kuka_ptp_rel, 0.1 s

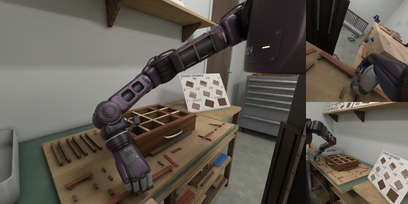R joints 62 6 -100 63 111 -69 -85, 372 70 28, -12 -12 -99, -72 70 0, 3, tips 14 25 91, 16 45 92, 5 37 59, -8 34 52, -18 33 47. Torso joints 731. Base. Camera 311 354 322, 12 -96 -25, -99 -13 0

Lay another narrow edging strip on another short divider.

PTP_REL {A1 0.78, A2 0.40, A3 0.35, A4 1.42, A5 0.04, A6 -0.33, A7 1.17}
GRIP(0.5)
